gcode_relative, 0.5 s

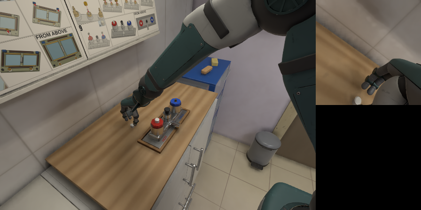R 625 -131 101, 2 -1 -100, 97 -25 2, 30, tips 15 24 124, 24 70 126, 7 69 125. Base. Camera 268 228 553, 43 -67 -61, -85 -52 -2

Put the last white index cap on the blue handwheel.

G91 G1 X5.4 Y-3.4 Z-29.4 A0.0 B0.0 C0.0 S29.6
